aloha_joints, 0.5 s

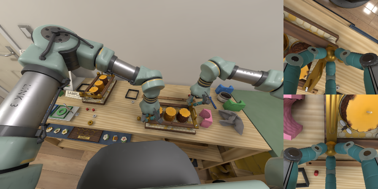R joints 97 61 -98 110 -121 105 145, 455 -338 100, 0 0 -100, 64 77 0, 16, tips 0 -16 146, 14 8 146, -14 8 147. L joints 110 1 -111 109 -98 76 -143, 374 -60 99, 0 0 -100, -74 67 0, 17, tips 0 16 147, 14 -8 147, -14 -8 146. Torso joints 329. Base. Head -4 45. Camera 108 -8 546, 70 -4 -71, -6 -100 0
[1.925, 0.020, -1.942, 1.901, -1.705, 1.335, -2.496, 0.12, 0.000, 0.016, 0.147, 0.014, -0.008, 0.147, -0.014, -0.008, 0.146, 1.685, 1.068, -1.707, 1.913, -2.117, 1.832, 2.529, 0.11, 0.000, -0.016, 0.146, 0.014, 0.008, 0.146, -0.014, 0.008, 0.147, 0.329, 0.000, 0.000, 0.000, -0.065, 0.786]

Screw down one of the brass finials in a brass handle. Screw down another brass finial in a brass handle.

[1.934, 0.018, -1.950, 1.899, -1.691, 1.322, -2.790, 0.01, 0.000, 0.004, 0.141, 0.000, 0.002, 0.138, 0.000, -0.001, 0.138, 1.653, 1.068, -1.663, 1.909, -2.139, 1.861, 2.802, 0.01, 0.000, -0.003, 0.140, 0.000, 0.001, 0.138, 0.002, -0.003, 0.137, 0.329, 0.000, 0.000, 0.000, -0.064, 0.786]
